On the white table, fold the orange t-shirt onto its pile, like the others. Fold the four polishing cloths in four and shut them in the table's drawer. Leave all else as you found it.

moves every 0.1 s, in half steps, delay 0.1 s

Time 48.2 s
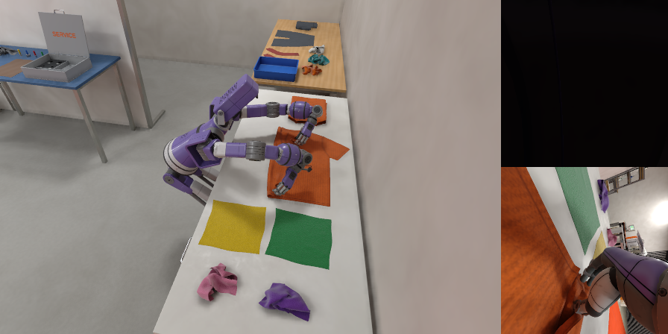C542 R540786524441580512482501402036t515522624i521572625m504572625r487572622e506719522 L579784636454589508515498599035t515478624i521429625m504428625r488428622e538749673

R517484494503492486500 L513482500503488490500
R521480492503490484500 L516478498503486486500
R521478492502488482500 L517476500503484484500e490480531
R519478493504488482500 L515476501503484486500
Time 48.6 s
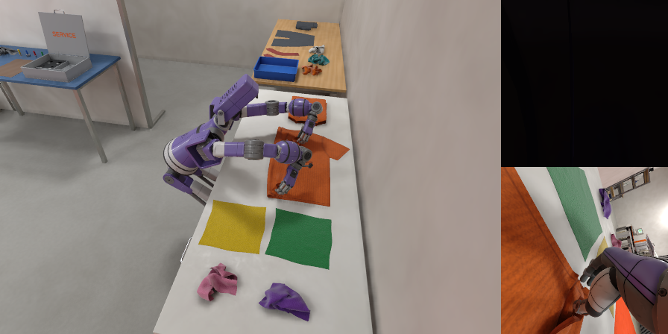C542 R544782522448585510488504401036t515522624i521572625m504572625r487572622e503715520 L582780636461592507506495600035t515478624i521429625m504428625r488428622e536746677

R515476494503488480500e477486477 L510476503503484486500
R509476495504486482500e474490471 L505478502503482486500
R506478493503484486500e474496469 L501478504502480489500
R504478494502482489500e474500469 L500478506503478490500
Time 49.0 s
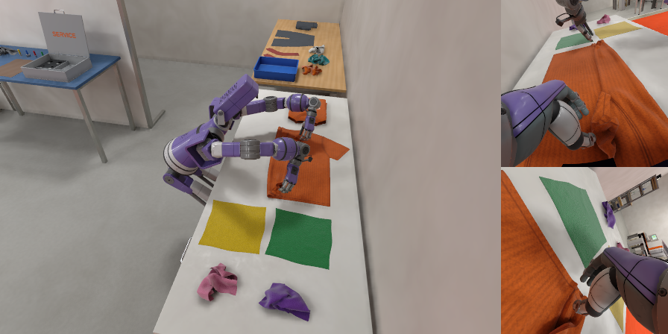C542 R547777521459591507499508400036t515522624i521572625m504572625r487572622e498713515 L584775636470595505492493599035t515478624i521428625m504428625r488428622e533744685

R504480494502480489500 L500478506504478492500
R502480495502482489500 L500478506502480493500
R502478493502482489500e474496475 L500478506501478491500
R502478493502480489500e477506472 L500480506501478491500
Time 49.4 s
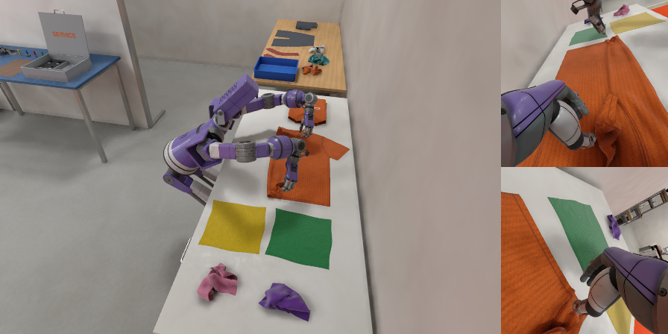C542 R548773520466594504513509401036t515522624i521572625m504572625r487572622e493712510 L584770637475597502476492597035t515478624i521428625m504428625r488428622e530742692

R502478493502480489500e475506473 L498480507502478493500
R502480493503482490500 L500480506502480493500
R500480494503482490500e474504475 L500478506502478493500
R500480494502482489500e475512473 L499480509502478493500
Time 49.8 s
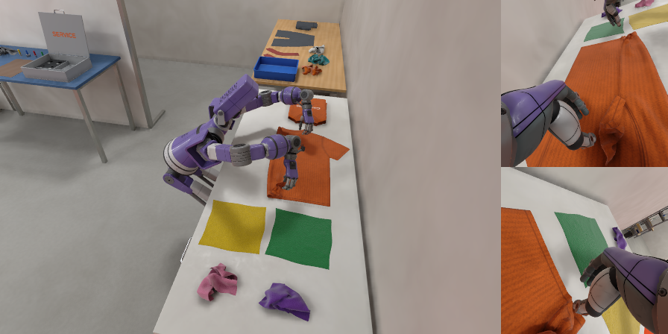C542 R549768518474596501528509405036t515522624i521572625m504572625r487572622e487713504 L585766639481598500460492592035t515478624i521428625m504428625r488428622e527741697

R502482493502480489500e475514473 L499480509502480493500
R501482491502480489500e476514475 L498480507501480491500
R499480492503482490500e476516475 L498480507501478491500
R497480492503482490500e474516475 L499482509502478493500
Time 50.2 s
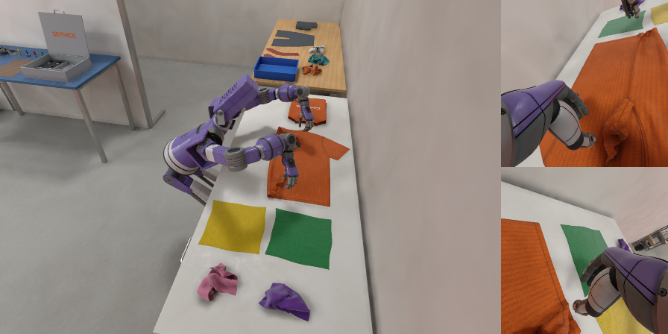C542 R549764516482598499543507410036t515522624i521572625m504572625r487572622e482716499 L584762640487599499446494584035t515478624i521428625m504428625r488428622e523739702

R499482492502480489500e475516477 L499482509502478493500
R498482490502480489500e474522475 L499482509504480492500
R498482490502482489500e474524475 L499480509504480492500
R498482490502482489500e477528477 L499482509502478493500
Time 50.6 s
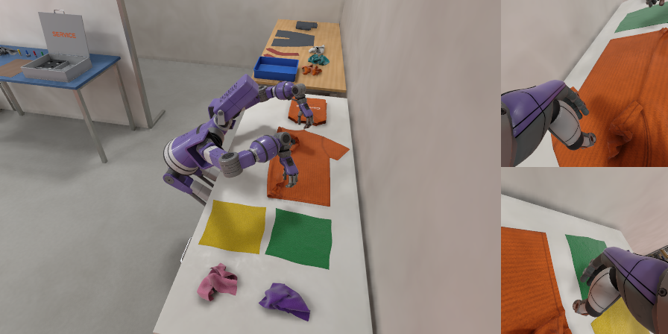C542 R549760514490599499556505417036t515522624i521572625m504572625r487572622e476720493 L584758642493600499433496574035t515478624i521428625m504428625r488428622e520737705

R497482491503480490500e477528479 L500484511501478491500
R497484491503482490500e476524481 L497484510502482493500
R497486492501486491500e483518487 L496486508502484493500
R498490494502490493500e484510491 L498492507500488496500
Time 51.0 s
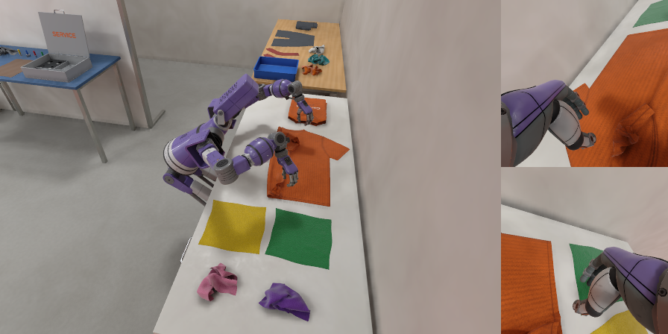C542 R549757512498600500566501425036t515522624i521572625m504572625r487572622e472725489 L584754644498600499423499563035t515478624i521428625m504428625r488428622e518736707

R499494496500492496500 L500494504501490497500
R499496498 L500496500
hold
R502500499
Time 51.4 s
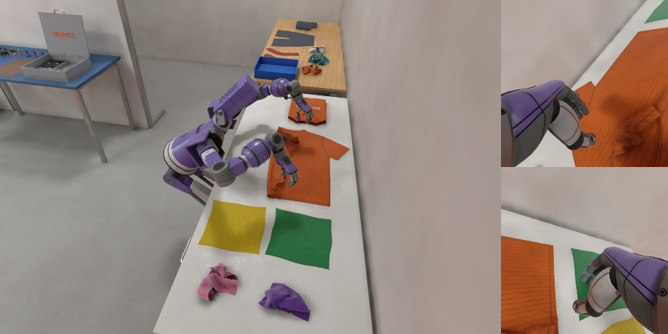C542 R548755512500600500570500428036t515522624i521572625m504572625r487572622e470726489 L584753645500600500419500559035t515478624i521428625m504428625r488428622e517736708

hold
R498502501 L498500501
R493502505502498499500 L493502498499500498500
R488504509502496499500e493512494 L486506497498498494500
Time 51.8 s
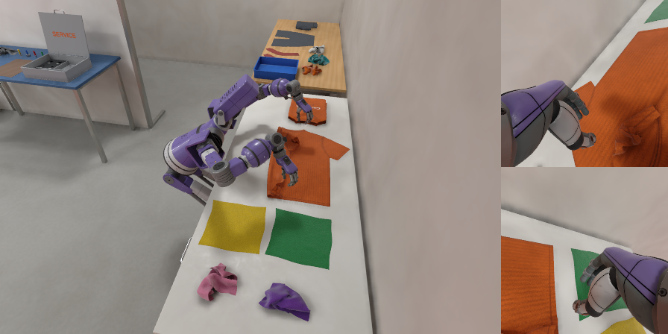C542 R548756512500600500570500429036t515522624i521572625m504572625r487572622e469726488 L584753645501600500419501559035t515478624i521428625m504428625r488428622e517736708

R482508515499492498500e493520492 L478510493497496491500
R478512521499488496500 L471514491496496489500
R473518525499486496500 L466520489497496486500
R471520526499486498500 L465524487496494484500
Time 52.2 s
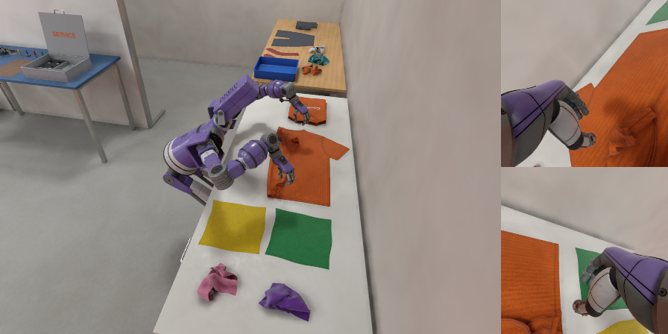C542 R544758516503600500576498434035t515522624i521572625m504572625r487572622e466730486 L578756643509600498418509556035t515478624i521428625m504428625r488428622e512738713

R473526525499486498500 L468528488496494484500
R475528524499486496500 L471530490494494485500
R478530521499484496500 L472532489494494485500
R479532518499484498500 L475534490496494484500
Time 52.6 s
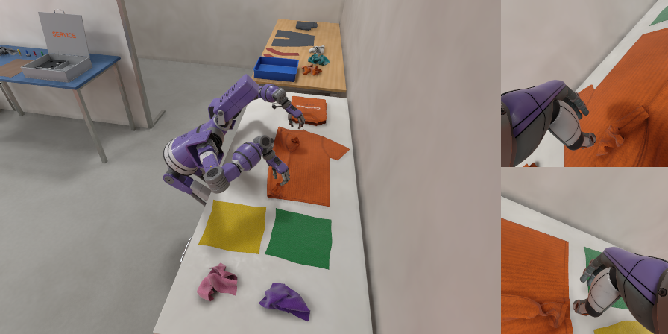C542 R538764521505600499582495443035t515522624i521572625m504572625r487572622e462733484 L572762640521598495417521552035t515478624i521428625m504428625r488428622e506742718

R483534517499486498500 L479536491496494484500
R486536514499486496500 L484538491496494484500
R490536512499484496500 L487538494494494485500
R493538509499484498500 L491540493494494485500
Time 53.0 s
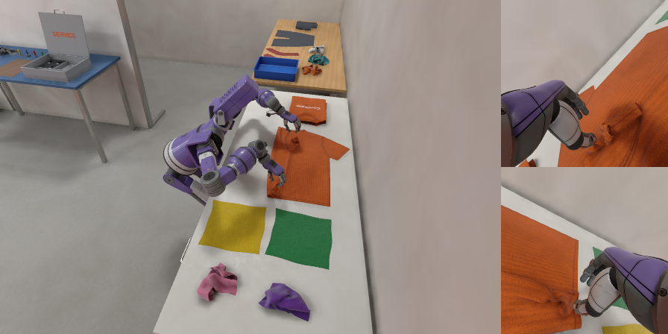C542 R535771524508600498588493453035t515522624i521572625m504572625r487572622e457737483 L569770638533594493418532547035t515478624i521428625m504428625r488428622e502745721

R496542508499488498500 L495542493496496489500
R498544507500492500500 L498544494497496492500
R498544505500494500500 L500544496498496494500
R499540503500496500500 L501540497498498494500
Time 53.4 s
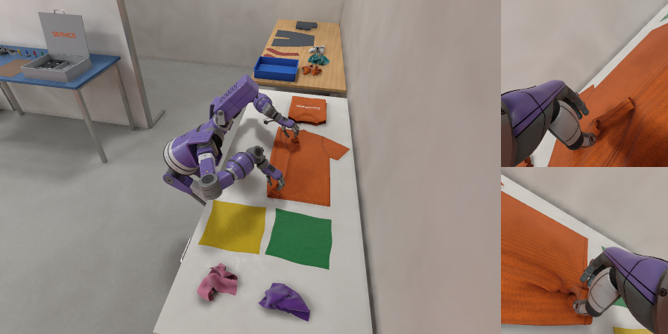C542 R534780526508600498591492459035t515522624i521572625m504572625r487572622e455741482 L569779637540591492419539543035t515478624i521428625m504428625r488428622e501749722

R501534502500496500500 L501532497499498496500
R501522502 L502522499
R500510500 L502512499
R500504500 Le499494503
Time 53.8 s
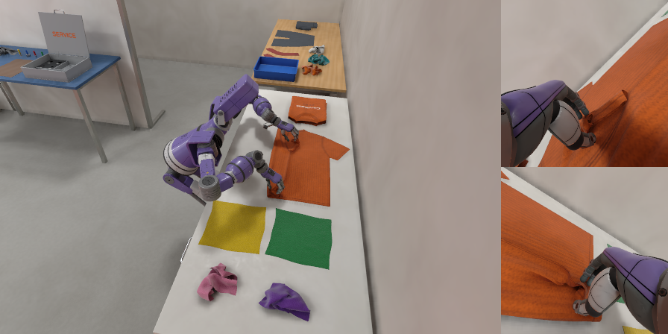C542 R534786526508600499592492461035t515522624i521572625m504572625r487572622e455742482 L569784637541591492419541542035t515478624i521428625m504428625r488428622e501751722

hold
hold
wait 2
Rt500502500i500497500m500498500r500497500 Lt500498500i500502500m500503500r500503500
Rt500505500i500495500m500496500r500495500 Lt500495500i500504500m500505500r500505500
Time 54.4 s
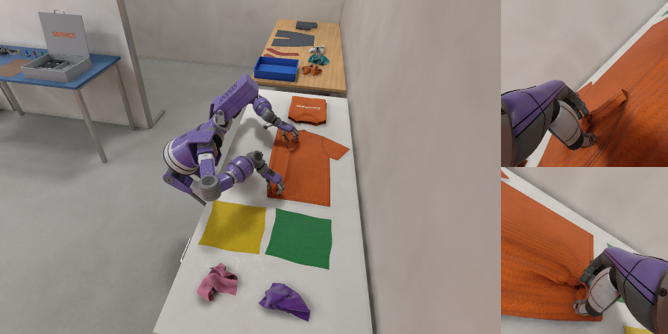C542 R534786526508600499592492461035t515522624i521571625m504572625r487572622e455742482 L569784637541591492419541542034t515478624i521429625m504429625r488428622e501750722

Ri500495500r500495500 Li500504500m500505500
Rt500504500i500495500m500496500r500495500 Lt500496500i500505500m500505500r500505500
Rt500504500i500495500m500496500r500495500 Lt500497500i500505500m500505500r500505500
Ri500495500m500496500r500495500 Lt500497500m500505500r500505500
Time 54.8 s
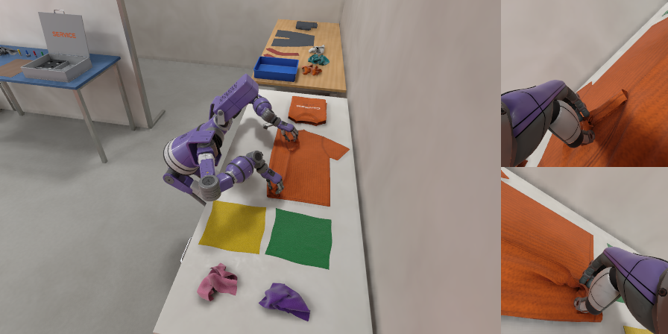C542 R534786526508600499592492461024t515527624i521565626m504567625r487565622e455742482 L569784637541591492419541542023t515473624i521434625m504435625r488435622e501750722

Rt500504500i500494500m500496500r500495500 Lt500496500i500505500m500505500r500505500
Rt500504500i500494500m500496500r500495500 Lt500496500i500505500m500505500r500505500
Rt500504500i500494500m500496500r500495500 Lt500496500i500505500m500505500r500505500
Rt500504500i500494499m500496500r500494500 Lt500496500i500505500m500505500r500505500
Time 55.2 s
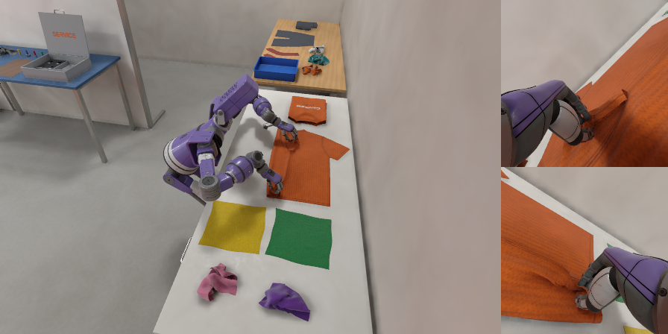C542 R535786526508600499592492461014t515532624i521558626m504562625r487559622e455742482 L569784637541591492419541542013t515469624i521440625m504441626r488441622e501750722

Rt500504500i500494499m500496500r500494500 Lt500496500i500505500m500506500r500505500
Rt500504500i500494500m500496500r500494500 Lt500496500i500505500m500506500r500505500
Rt500504500m500496500r500494500 Lt500496500i500505500m500506500r500505500
Rt500504500i500495500m500496500r500494500 Lt500496500i500505500m500506500r500505500
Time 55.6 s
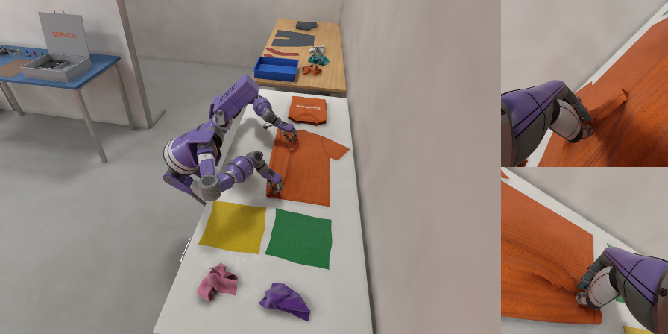C542 R535786526508600499592492461004t515536624i521552626m504557625r487552622e455742482 L569784637541591492419541542003t515464624i521446626m504448626r488447622e501750722

Rt500505500i500495498m500496500r500495500 Lt500495500i500506499m500506499r500505500
Rt500506500m500495500 Lt500495500i500506499r500505500
Rt500504499i500498499m500495500 Lt500493499i500506498m500503499
Rt500503499m500495500 Lt500490497m500504498
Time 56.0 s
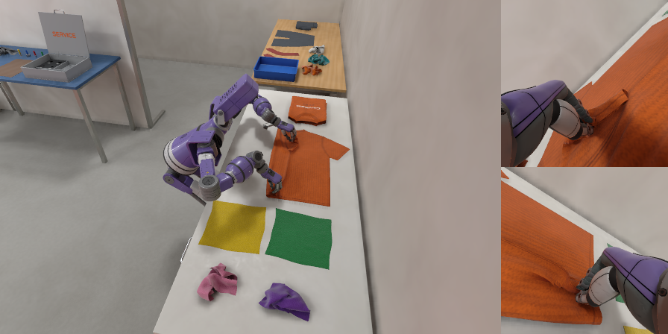C542 R534786526508600499592492461001t515535626i521549625m504553626r487547622e455742482 L569784637541591492419541542000t515464626i521449626m504451626r488452622e501750722

Rm500494500 Lt502476490i498514494m501508496
Rt501513496i499495498m500498498 Lt504464482i497521490m502512493
Rt503527490i498488495m501495496 Lt505462480i497524489m502513493
Rt505540482i497481490m501492494 Lm502512493
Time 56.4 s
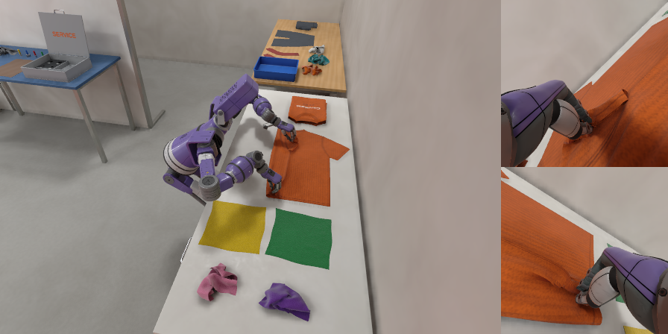C542 R534786526508600499592492461000t514534625i520548625m504551625r487547622e455742482 L569784637541591492419541542000t515460624i522448626m502453625r488453622e501750722

Rt506542479i498478488m501490494
hold
hold
Ri496477488
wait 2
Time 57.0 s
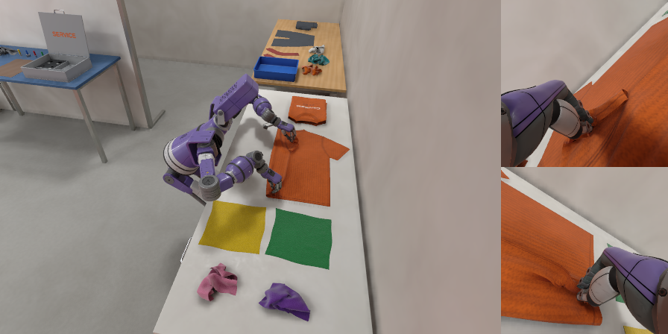C542 R534786526508600499592492461000t514538625i522549625m505551625r487547622e455742482 L569784637541591492419541542000t515460624i522449626m504452626r488453622e501750722

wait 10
R497496499 L498492501
R496492500 L496484501
R494486500 L492474503500500504500
R491482499501500502500t506539480 L489466506500498506500
R489478498 L486458507502500506500
